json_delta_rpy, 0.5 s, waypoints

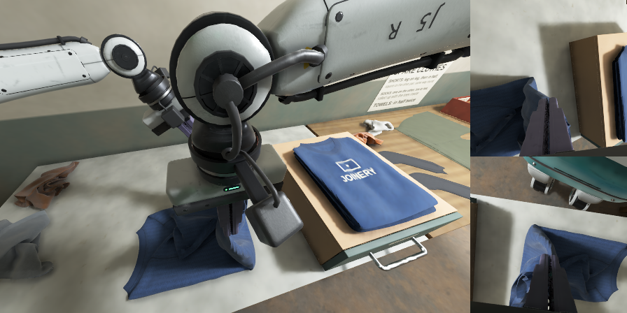R 275 9 1087, 0 0 -100, -26 97 0, 3. L 501 76 1087, 11 -45 -88, 22 -85 47, 4. Base. Head 0 43. Camera 153 0 1376, 73 0 -68, 0 -100 0

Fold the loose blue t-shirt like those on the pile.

{"right": {"position": {"x": 0.2, "y": -15.9, "z": 0.0}, "rotation": {"roll": 0.0, "pitch": -0.1, "yaw": -3.4}, "grip": 0.00}, "left": {"position": {"x": 4.5, "y": -29.6, "z": -0.3}, "rotation": {"roll": 0.0, "pitch": 0.1, "yaw": -3.3}, "grip": 0.01}, "base": {"forward": 0.0, "left": 0.0, "turn_left": 3.8}, "head": {"pan": -0.1, "tilt": 0.0}}
